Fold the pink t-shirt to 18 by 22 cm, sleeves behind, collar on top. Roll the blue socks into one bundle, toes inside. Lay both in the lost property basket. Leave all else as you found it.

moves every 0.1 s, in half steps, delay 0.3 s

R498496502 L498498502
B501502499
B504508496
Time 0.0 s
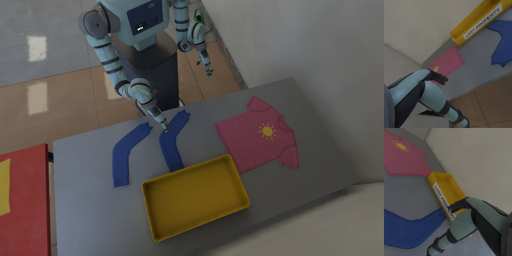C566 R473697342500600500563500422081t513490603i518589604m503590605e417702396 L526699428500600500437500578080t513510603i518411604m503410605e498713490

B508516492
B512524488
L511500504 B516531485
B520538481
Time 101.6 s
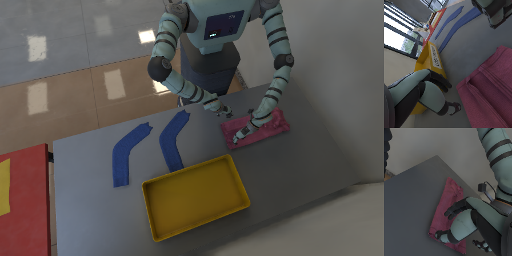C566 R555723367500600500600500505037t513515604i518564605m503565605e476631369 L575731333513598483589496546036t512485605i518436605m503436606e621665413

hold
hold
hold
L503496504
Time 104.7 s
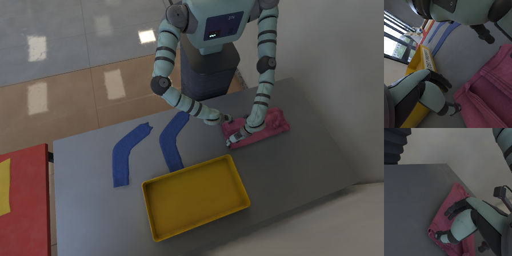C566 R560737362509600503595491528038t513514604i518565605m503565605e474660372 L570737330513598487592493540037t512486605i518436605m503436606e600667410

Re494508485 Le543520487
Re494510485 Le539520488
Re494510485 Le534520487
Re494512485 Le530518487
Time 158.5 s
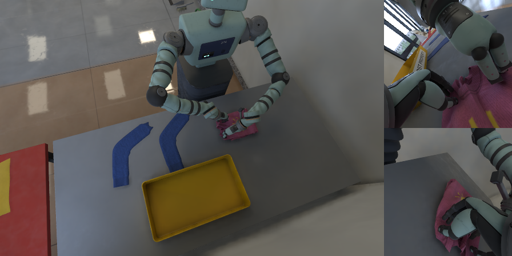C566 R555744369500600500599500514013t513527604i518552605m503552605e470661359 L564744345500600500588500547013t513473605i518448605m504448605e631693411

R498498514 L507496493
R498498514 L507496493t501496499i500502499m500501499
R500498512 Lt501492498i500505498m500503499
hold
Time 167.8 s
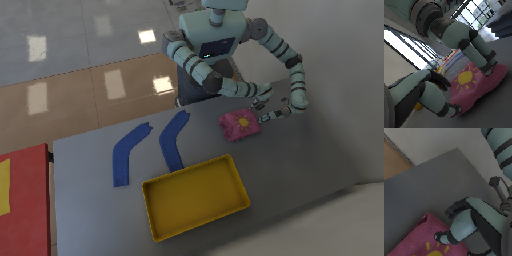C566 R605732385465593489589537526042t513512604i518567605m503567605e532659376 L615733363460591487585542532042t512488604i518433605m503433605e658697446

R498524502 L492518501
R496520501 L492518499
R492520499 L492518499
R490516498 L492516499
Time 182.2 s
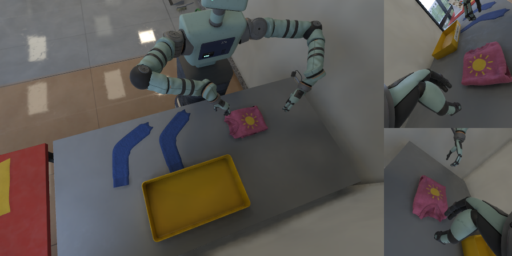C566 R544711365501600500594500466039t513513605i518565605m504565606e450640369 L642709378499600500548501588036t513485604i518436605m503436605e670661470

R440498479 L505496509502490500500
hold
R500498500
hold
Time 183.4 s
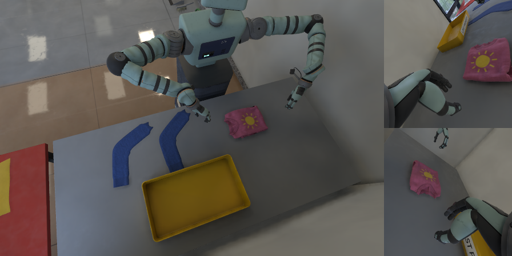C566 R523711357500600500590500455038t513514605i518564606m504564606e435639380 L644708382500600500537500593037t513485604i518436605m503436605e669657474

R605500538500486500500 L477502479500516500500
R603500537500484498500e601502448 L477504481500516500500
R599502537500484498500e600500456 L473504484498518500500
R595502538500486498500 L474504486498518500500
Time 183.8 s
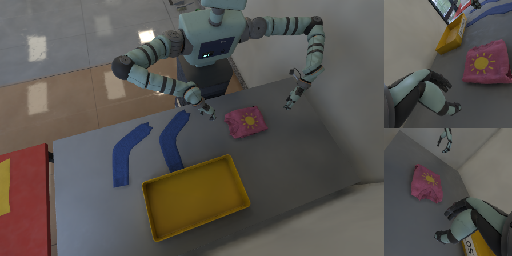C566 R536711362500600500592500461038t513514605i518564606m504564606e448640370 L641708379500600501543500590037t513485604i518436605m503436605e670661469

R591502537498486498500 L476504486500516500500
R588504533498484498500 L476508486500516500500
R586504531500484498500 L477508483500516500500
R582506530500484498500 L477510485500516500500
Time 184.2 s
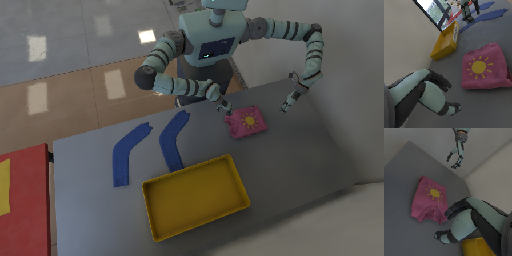C566 R558712369500600500596501471038t513514605i518564606m504564606e470640362 L636710375500600500555500584037t513485604i518436605m503436605e669666463

R575508529500484498500 L478510487498518500500
R571508527500486498500 L478510487498518498500
R569508526500486498500 L480510489500516498500
R564510524500484498500e571514511 L482512489500516500500
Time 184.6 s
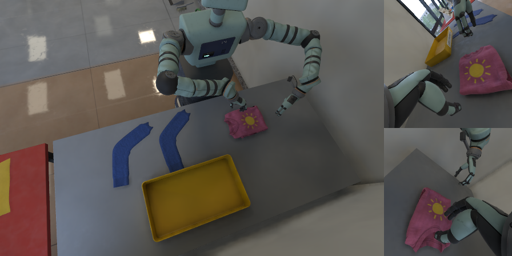C566 R576714376499600500599501483038t513514605i518564606m504564606e489643360 L632713371500600500565500576037t513485604i518436605m503436605e668670457

R560512521500484498500 L482514489500516500500
R556512520500486498500 L482514491500516500500
R552510520500486498500 L485514492500516500500
R545512519500486498500 L485516492500518500500
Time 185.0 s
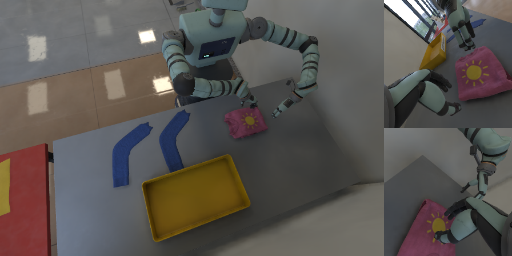C566 R590716381500600500600500493038t513514605i518564606m504564606e501645362 L628716369500600500573500568037t513485604i518436605m503436605e667673453

R541514516500486498500 L485516492498518500500
R537514515500484498500 L489516494498516500500
R532514513500484500500 L489516496500516500500
R528514512500486500500 L489516496500516498500
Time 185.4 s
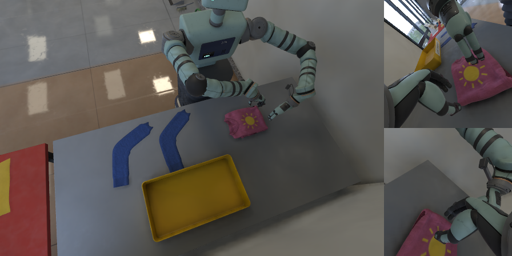C566 R603720385500600500600500506038t513514605i518564606m504564606e515651365 L625720366500600500582500557037t513485604i518436605m503436605e665679447

R522514511500486498500 L491516497500516498500
R516516510500486498500 L492518499500516500500
R511516506500486498500 L494518499500516500500
R507516505500486498500 L496518499500516500500
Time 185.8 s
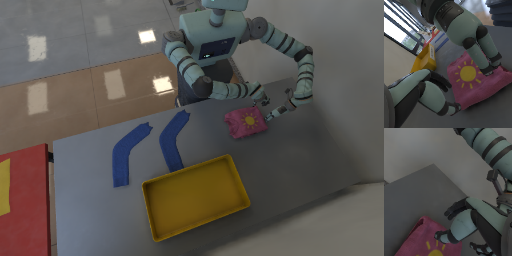C566 R611724388500600500598500517038t513514605i518564606m504564606e520658368 L623725365500600500589500546037t513485604i518436605m503436605e663682443

R503518504500490500500 L496518501
R500520502 L496522501
R498526502 L498524502500500498500
R498530502 L496526503
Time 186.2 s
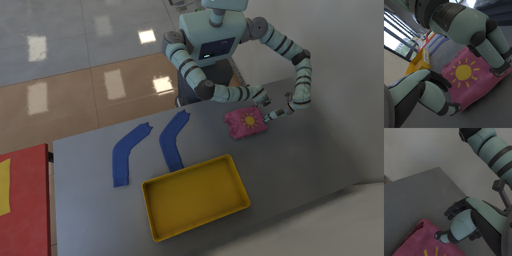C566 R614728389500600500596500527038t513514605i518564606m504564606e522663369 L623729364500600500593500536037t513485604i518436605m503436605e661684441

R498532502 L496528501e493512495
R500534502 L498530500
R498536502 L498530500
R498534502 L496530503
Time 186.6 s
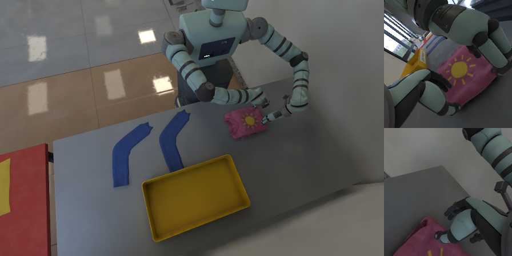C566 R614734389500600500596500529038t513514605i518564606m504564606e523669370 L622735364500600500594500535037t513485604i518436605m503436605e660688441

R496520503 L498518502
hold
hold
hold
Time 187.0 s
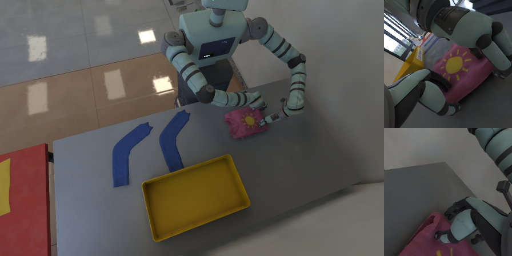C566 R614743389500600501596500529038t513514605i518564606m504564606e524675371 L622743364500600500594500535037t513485604i518436605m503436605e658691441

Rt500501500
hold
R498496500
L498498500m501501500
R498498500
hold
Li500501500
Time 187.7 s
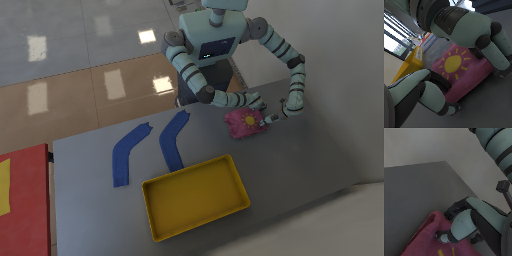C566 R614743389500600500596500528037t513515605i518564606m504564606e524675371 L622743364500600500594500535037t513485604i518436605m503436605e658691441

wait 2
R498496502t500502500i500498500m500499500 Lt500498500i500501500m499501500
R501496504t500507499i500495499m500497499 L500496502t500493499i500504499m499502499
R503496504t500501500i500498500m500498500 L503496504t500499500i500501500m500501500
R503496504t500505499i500497499m500497499 L505498503t500495500i500504500m500502500
R503496504t500501500i500499500m500498500 Lt500499500i500501500
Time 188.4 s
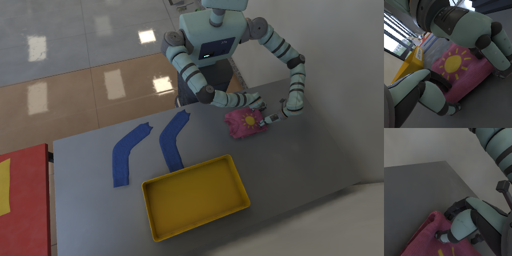C566 R615743389500600500596500528034t513516604i518563605m504563605e524675371 L622743364500600500594500535034t513484604i518437605m503437605e658691441

Rt500504500i500496500m500495500 L502496502t500496500i500505500m500504500
R500498502 L503496504t500497500i500505500m500504500
R501498504t500503500i500496500m500495500 L503496504t500496500m500504500
R501496504t500504500i500496500m500496500 Li500505500m500504500
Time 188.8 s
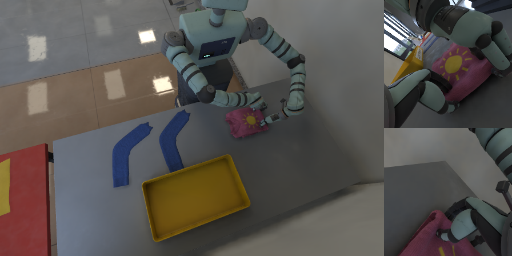C566 R616743389500600500596500528028t513519604i518560605m504560605e525675372 L624743364500600500594500535028t513480604i518440605m503439605e659691441

R500496502i500496500m500495500 L500496502t500496500i500505500m500504500
R500496502t500504500i500496500 L500498502m500504500
R500498502t500504500i500496500 L500498502t500498500i500501500m500502500
Rt500502500i500499500 L500496502t500494499i500505499m500502500
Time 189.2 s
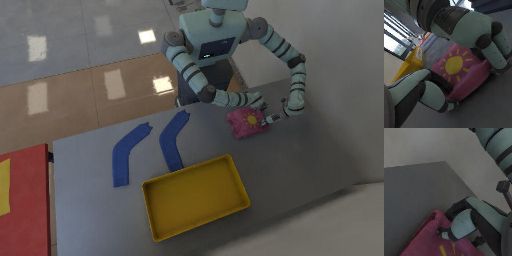C566 R616743389500600500596500528021t513522604i518556605m504555605e526676372 L624743365500600500594500535020t513477604i518444605m503443605e659691441

Rt500509498i500495499m500497499 Lt501488497i500509498m500504499
Rt501515495i500491497m500494498 Lt501485495i499511496m500505498
Rt501515495i500490497m500494498 Lt501487495i499509496m500505498
R498496502t501512496m500495498 Li499509497m500504499
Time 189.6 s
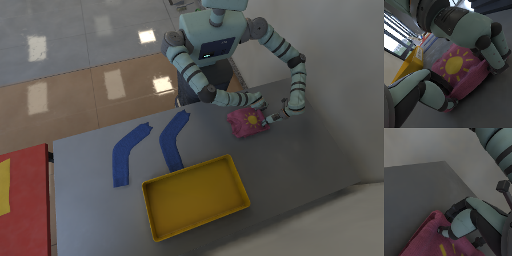C566 R617743389500600500596500528015t513525605i518553605m504552605e526676373 L625743365500600500594500535013t513473604i518448605m504446605e659691442

Ri499493498 L498498502
hold
R498498502t501511496m500496499 L500498502t501490497m500504499
Ri500492497 Li500509497
Lt501489497
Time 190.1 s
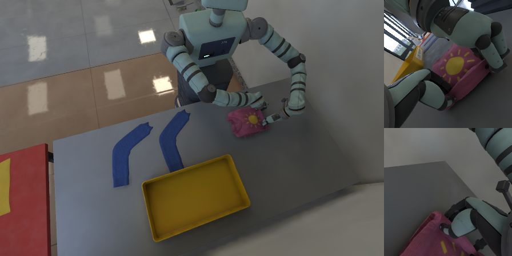C566 R617743389500600500596500528004t513531603i517548604m504548604e526676373 L625743365500600500594500535005t513468603i517452605m503450604e659691442

R498496502t502512496m500496499 Lt502488496i500510497m500504499
Re504494501
Rm500495498 Lt501487495i499511496m500505498
Ri499492497
hold
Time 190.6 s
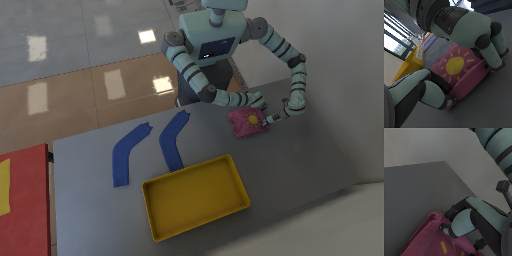C566 R617743390500600500596500528004t513531603i518548604m503548605e527675373 L625743365500600500594500535004t513468603i518452605m503450605e659691442

Rt501513495
Ri500491497
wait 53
R483470497498500502500 L485468496498500502500
R469442493497500505500 L470442492497500505500
R464434491497500507500 L467434493499500506500
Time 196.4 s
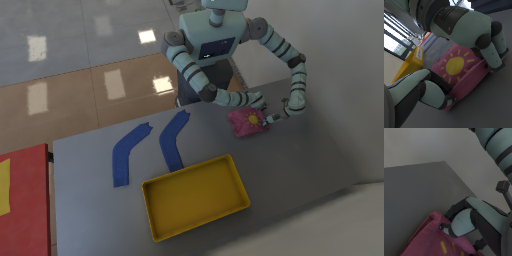C566 R617743390500600500596500528004t513531603i518547605m503547604e527675373 L625743365500600500594500535004t513468603i517452605m503451605e659691442

R467438493499500506500 L469436493499500506500
R471442494499500506500 L472444492497500507500
R475448494499500506500 L475448494497500507500
R477454495499500506500m501495498 L477452495499500506500
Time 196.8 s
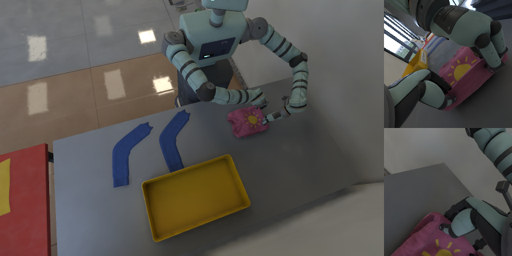C566 R612734388497600498596503528004t513531603i518547605m503547604e523666369 L621734363497600499594503535003t513468603i517452605m503451604e660687440

R479458495497500507500 L479458495499500506500
R481462495497500507500 L481464495497500507500
R483468497499500506500 L483468497497500509500
R486474498499500506500 L488474498497500507500
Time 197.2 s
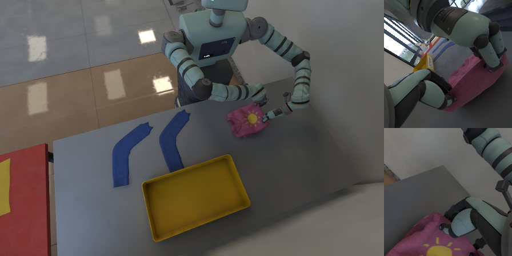C566 R607723386493600497596508528004t513531603i518547605m503547604e519657367 L615723362493600497593508535003t513468603i517452605m503451604e660684438

R490478500497500509500 L490478500499500506500
R492484501497500509500 L492484501499500506500
R494490501499500506500 L494490501497500507500
L496494501
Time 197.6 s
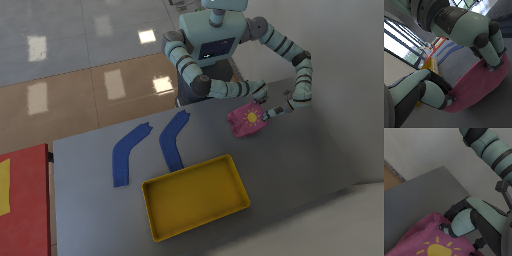C566 R603716385487599496595513528003t513531603i518547605m504547604e517651367 L612716360487599495593514535003t513468603i517452605m503451604e660682437

hold
R502502502498500502500 L503502504498500502500
R507508505 L507508505499500504500
R513516508499500504500 L515516508499500506500
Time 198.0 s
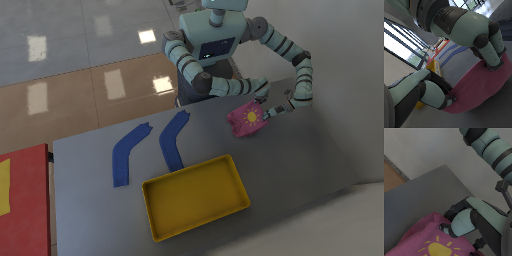C566 R603714385483598495595517528003t513531603i518547605m504547604e518650367 L611715360483598494592517535003t513468603i517452605m503451604e660683438

R520524509499500504500 L520524509497500507500
R524530510499500504500 L522528509497500507500
R524532510496500503500 L524532510499500506500
R522532509496500503500e532522521 L524534510499500506500
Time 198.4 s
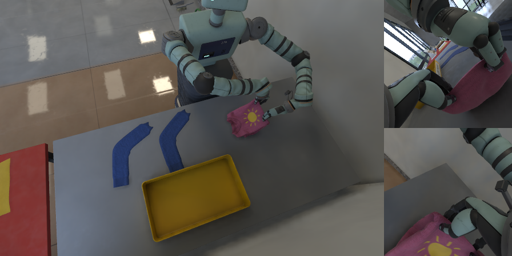C566 R605718386481598494594520527003t513531603i518547605m504547604e523653370 L614718361480598493591521534003t513468603i517452605m503451604e660686441

R520532509499500504500e532524523 L520532509497500507500
R516530510499500504500 L517530507497500505500
R513530508498500502500 L515530508497500505500
R513530506498500502500 L513530508499500506500
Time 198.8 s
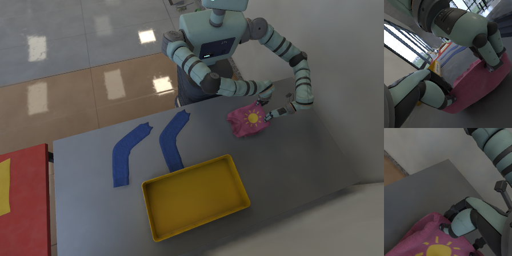C566 R611725387477597493593524527003t513531603i518547605m504547604e530657374 L619725363474596492590527534003t513467603i517452605m503451604e660691444

R513530506499500504500 L513530506499500506500
R511532506497500505500 L511532504497500505500e492516501
R509532507496500503500 L511532506497500505500
R509532507498500502500 L511534506497500507500
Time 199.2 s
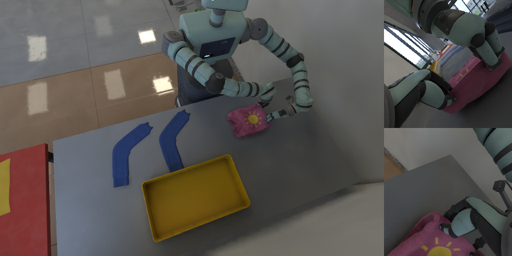C566 R614732389475596492593526527003t513531603i518547605m504547604e534662377 L622732364470595490589531533003t513467603i517452605m503451604e659694446

R509532505499500504500 L509532505499500506500
R503518504 L505518503
hold
R496496501
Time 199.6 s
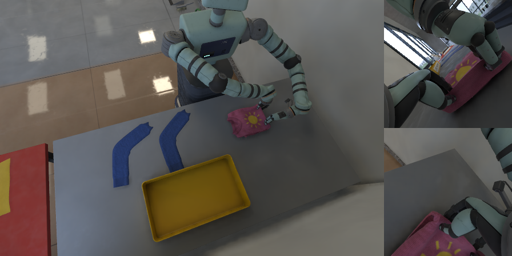C566 R617741390471595491591530527003t513531603i518547605m504547604e540670384 L626741365465593488587537533003t513467603i517452605m503451604e657700447

hold
hold
R494498501502500490500 L494498501502500488500
R492500499507500479500 L490500500507500477500
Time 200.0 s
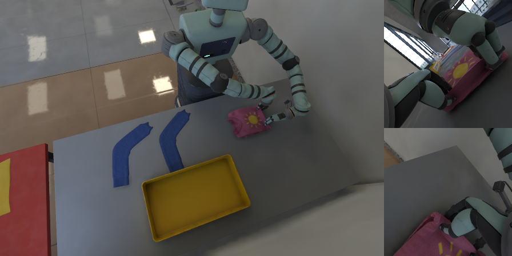C566 R617742390470595490591531527003t513531603i518547605m504547604e540670384 L626742365465593489587537533003t513467603i517452605m503451604e657700447

R488500498509500476500 L488498498510500472500
R488500498509500476500 L490498498510500470500
R490498500508500474500e465510469 L492500499510500470500
R492500499508500474500e465512473 L492500499510500472500
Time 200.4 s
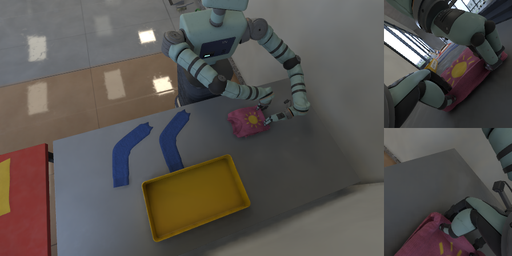C566 R617743389480598493594521527003t513531603i518547605m504547604e534671378 L625743365475597492590526534003t513467603i517452605m503451604e658697445

R492500499509500476500 L492498499510500472500
R492500499507500479500 L494498499508500474500m501504499
R496498501504500487500t501510497i499494498m500497499 L496498501505500483500t501491497i500508497m501503499
Rt500501500i499500500m499502500 Lt500499500i500501499m500499500
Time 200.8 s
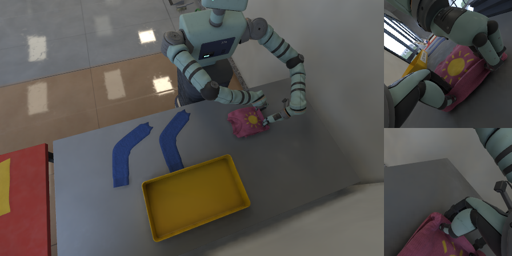C566 R616743389496600498596504528003t513531603i518547605m504547605e528672373 L625743365494600498594506535003t513468603i517452605m503451604e659693443

Rt500495501i500505500m499505500 Lt500506501i500495500m500496501
R500498502i500504500 L502500502
R500498502t500490501i500509500m500509500 L502498502t500510501i500491501m500491501
R500498502t500493501i500504501m500503501 L500496502t500506501i501494501m500495501
